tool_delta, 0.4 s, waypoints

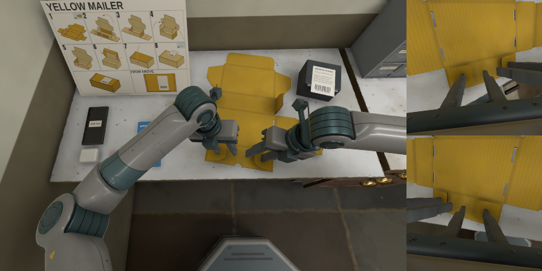R 160 604 181, -34 94 6, 92 34 -17, 45. L 64 605 198, 33 94 -6, 93 -33 -17, 45. Base. Camera 636, -1 92 38, 100 1 0

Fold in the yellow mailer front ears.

R512524428474500500497 L500473429526510501497 B500500500
